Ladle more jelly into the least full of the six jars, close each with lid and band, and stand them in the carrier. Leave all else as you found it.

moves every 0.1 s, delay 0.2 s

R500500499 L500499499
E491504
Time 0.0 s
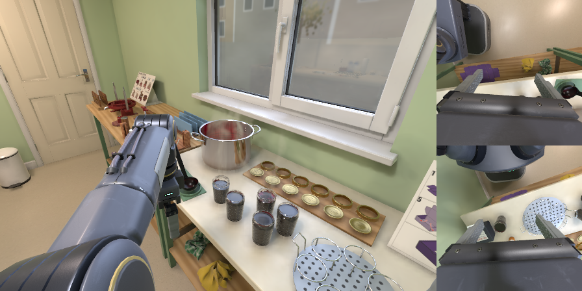C527 R572576274500600500455500589110e567540199 L468599347500600500455500589110e476541269 E564527

E469513
E438526
E405540
R500499499 E378552
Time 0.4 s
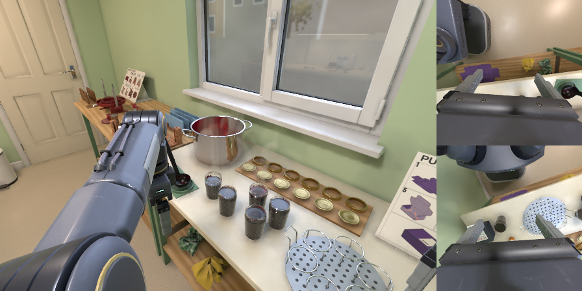C527 R571576277500600500452500587110e568540202 L464598346500600500451500587110e474541268 E562528

E361559
E356562
E363559
E383550
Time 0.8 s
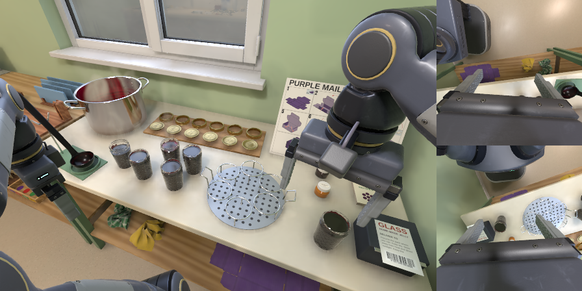C541 R536571308500600500413500550110e572535243 L408593311500600500413500550110e457536251 E531541

E414537
E449522
hold
hold
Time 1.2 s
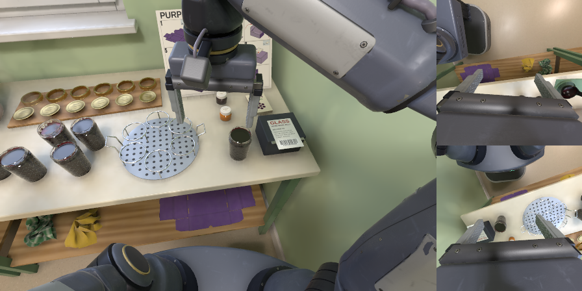C552 R498567317500600500400500507110e560532275 L382590265500600500400500507110e453533232 E505552

hold
hold
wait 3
R501497499e500497500 L501497499e500497500
R501491499e500491500 L501491499e500492500
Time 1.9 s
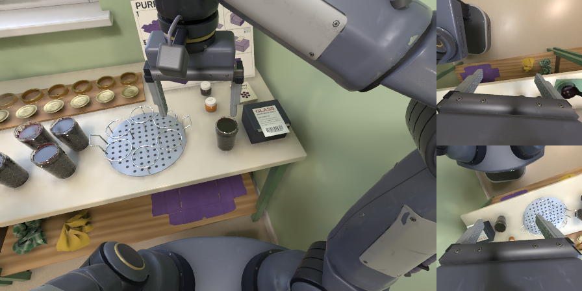C554 R491567318500600500400500498110e556531280 L380589256500600500400500498110e453532229 E500554

R501485500e500485500 L501485500e500486500
R501481500e500481500 L500481500e500481500
R501477500e499479500 L500476500e500479500
R500474499e499479501 L501473499e500479500
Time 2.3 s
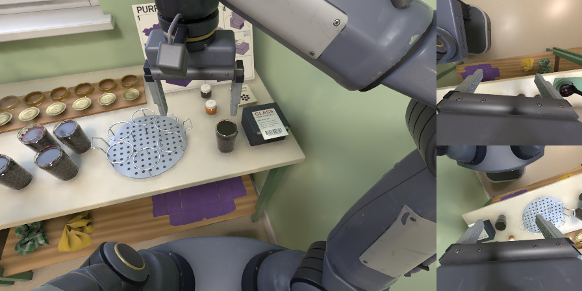C554 R491566318500600500400500499110e556532280 L380589256500600500400500498110e453533229 E500554

R500475499e499480501 L501475499e500479500
R501477500e500479500 L501477499e500479500
R501478500e500479499 L501479500e500479500
R501480499e501479499 L501481500e500480500
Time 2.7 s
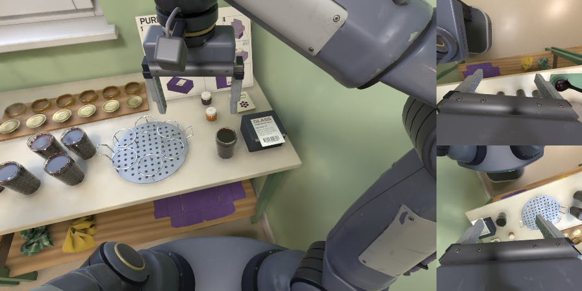C554 R491565318500600500400500499110e556532281 L380587256500600500400500498110e453533229 E500554

R501480499e501480500 L500480500e500480500
R501480499e501479500 L500479499e500479500
R501480500e500479500 L501479499e500479500
R501479500e500479500 L501479499e500480500
